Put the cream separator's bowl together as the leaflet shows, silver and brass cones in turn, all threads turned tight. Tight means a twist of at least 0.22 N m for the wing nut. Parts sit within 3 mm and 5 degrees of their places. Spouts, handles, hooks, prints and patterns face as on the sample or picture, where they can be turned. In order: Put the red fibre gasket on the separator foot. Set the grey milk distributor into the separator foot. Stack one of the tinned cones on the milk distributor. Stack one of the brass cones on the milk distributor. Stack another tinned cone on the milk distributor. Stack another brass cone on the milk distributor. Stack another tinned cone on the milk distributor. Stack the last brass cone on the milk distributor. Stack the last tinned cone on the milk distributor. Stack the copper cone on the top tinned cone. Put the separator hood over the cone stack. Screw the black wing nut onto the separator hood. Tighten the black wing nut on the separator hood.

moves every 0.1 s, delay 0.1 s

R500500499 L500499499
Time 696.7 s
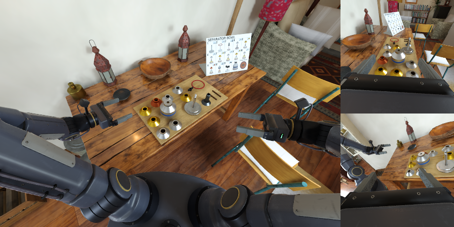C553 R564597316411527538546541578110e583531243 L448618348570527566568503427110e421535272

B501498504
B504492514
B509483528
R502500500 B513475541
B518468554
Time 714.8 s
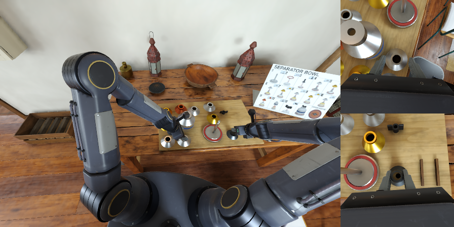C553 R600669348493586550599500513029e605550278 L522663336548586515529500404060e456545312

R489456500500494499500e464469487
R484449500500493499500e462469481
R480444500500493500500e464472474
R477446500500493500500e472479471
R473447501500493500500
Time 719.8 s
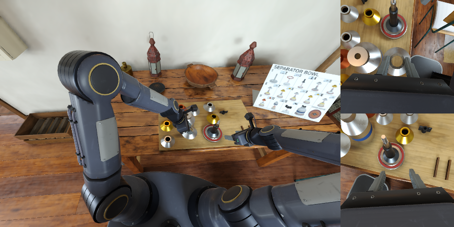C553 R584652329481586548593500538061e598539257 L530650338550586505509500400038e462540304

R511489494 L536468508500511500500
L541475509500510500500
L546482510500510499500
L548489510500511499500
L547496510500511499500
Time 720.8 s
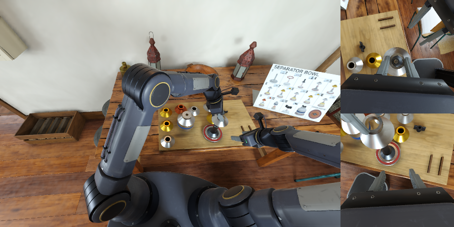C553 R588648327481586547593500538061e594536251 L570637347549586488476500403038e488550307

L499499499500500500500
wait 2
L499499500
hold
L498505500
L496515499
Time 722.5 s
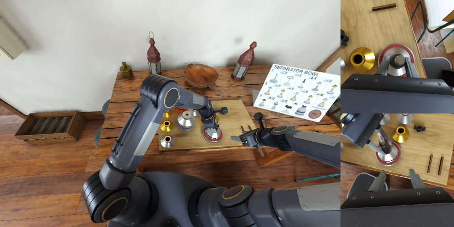C553 R588648327481586547593500538061e594536251 L569669347549586488476500403038e494566319

hold
hold
hold
hold
hold
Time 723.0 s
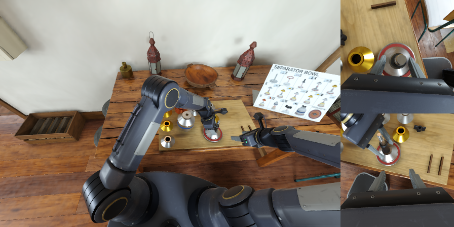C553 R588648327481586547593500538061e594536251 L569671347549586487476500403058e495567319

hold
hold
hold
L498498499
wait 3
L489493504500496499500
L478485510500492499503
L471477522501488498500
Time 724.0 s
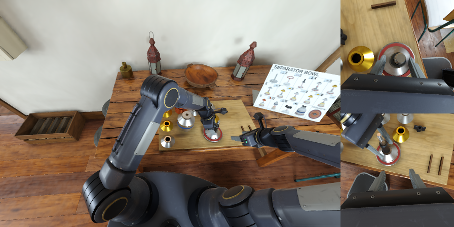C553 R588648327480586547593500538061e593536251 L568670348549586488478500403058e493566319

L473475532500486498500
L486477544500484498500
L504483549500484499500
L524495543500485499500
L535506534500485498500
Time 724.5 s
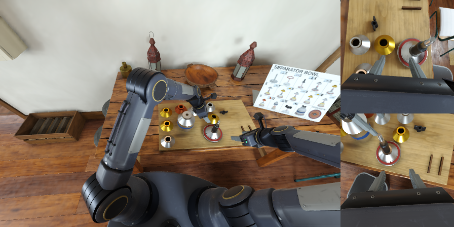C553 R588648327481586547593500538061e594536251 L560659366553585501502500400061e487561319

L534511521500487498500
L526510511501490499500
L514506504501495499500
hold
hold
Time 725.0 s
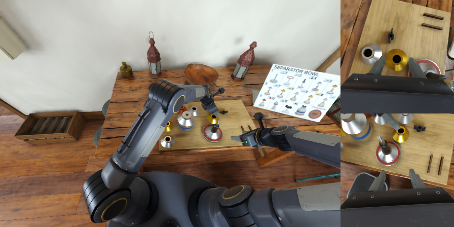C553 R588648327481586547593500538061e593536251 L573663376553584512521500402061e499571319

L499499499
L500500499
L501507499
L503516500
L505524500
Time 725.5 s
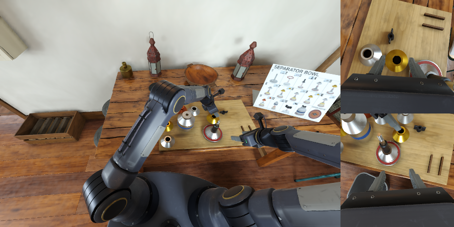C553 R588648327481586547593500538061e594536251 L574665377554583512522500402061e500572319

L505526500
L504521500
L503514500
L502506499
hold
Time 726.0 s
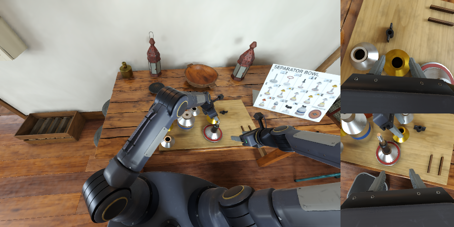C553 R588648327481586547593500538061e594536251 L577676377554583512521500402061e503581322

hold
L498499499500500500466
hold
hold
hold
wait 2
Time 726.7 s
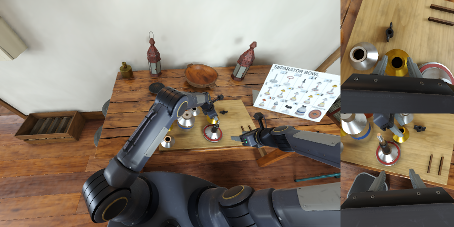C553 R588648327481586547593500538061e594536251 L577676377554583512522500402043e503581322

hold
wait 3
L499488499
L499476499
L499462497500501500500
L499454495500502500500
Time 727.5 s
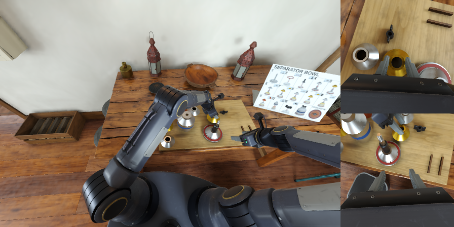C553 R588648327481586547593500538061e594536251 L577672377554583512522500402041e502578321

L498448493500502500500
L497448490500502500500
L495450485500502500500
L494453479500502500500
L493459471500502500500
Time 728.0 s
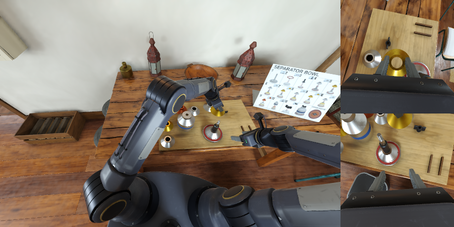C553 R588648327481586547593500538061e594536251 L576647373554583510518500402041e498563313

L491468464500502500500
L489483458500502500500
L488495456500502500500
L490505464
L493507475
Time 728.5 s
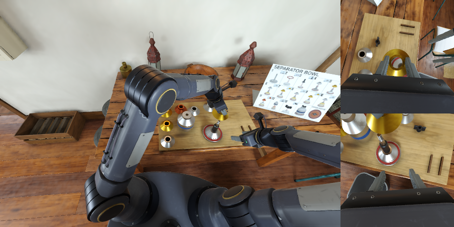C553 R588648327480586547593500538061e594536251 L572634354555583509515500401041e491547301

L496505486
L498501495500501500500
hold
hold
L499509499
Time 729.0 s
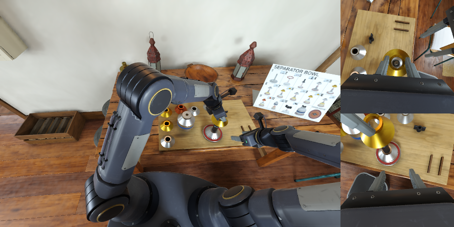C553 R588648327481586547593500538061e594536251 L570636348555583508514500401041e489545299

L499520499
L499532499
L498539500
L499542499500500500500
L498542499
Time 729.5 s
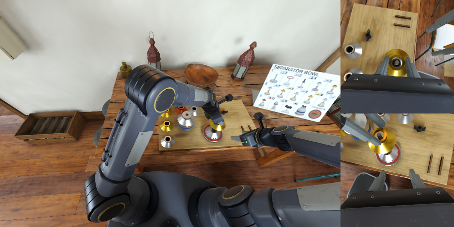C553 R588648327481586547593500538061e594536251 L570648348554583508514500401041e492550304

L499536499
L499530499
L499521499
L498514499500500500517
L499506499
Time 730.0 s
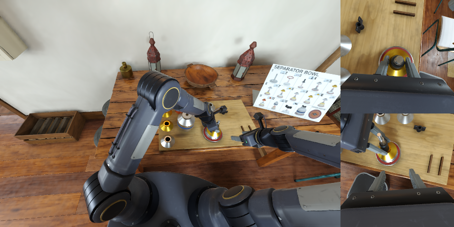C553 R588648327481586547593500538061e594536251 L570667348554584508514500401041e494559313

hold
hold
hold
hold
hold
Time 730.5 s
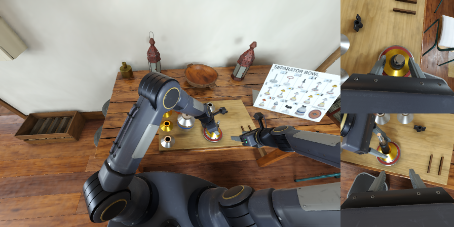C553 R588648327481586547593500538061e594536251 L570668348554584508514500401058e495561314

hold
L489491499500501500500
L479481499500503500500
L468472504500504500500
L462468511500505500503
L462472524500506500500e464488505
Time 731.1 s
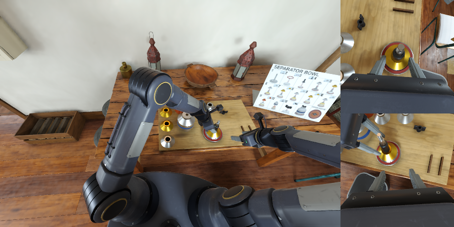C553 R588648327481586547593500538061e594536251 L561660349554584506510500400058e484553313

L466479536500506500500
L474489545500506500500
L481495550500506500500
L486502553500506500500
L488506554500505500500
